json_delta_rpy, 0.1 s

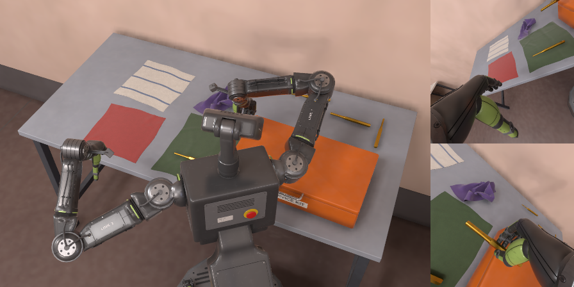R 417 -150 174, -15 11 -98, 78 -59 -18, 11, tips 16 33 124, 22 58 126, 4 58 126, -12 56 121, -28 55 109. L 270 401 232, 0 0 -100, -94 35 0, 96, tips 15 12 123, 21 -106 124, 4 -106 125, -13 -107 122, -28 -104 102. Base. Camera -917 248 1562, 66 -15 -74, -24 -97 -2

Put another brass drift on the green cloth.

{"right": {"position": {"x": 0.9, "y": 22.0, "z": -2.6}, "rotation": {"roll": 0.9, "pitch": 0.5, "yaw": 0.7}, "grip": 0.00}, "left": {"position": {"x": 0.4, "y": 0.6, "z": -0.3}, "rotation": {"roll": -0.1, "pitch": 0.1, "yaw": 0.0}}}
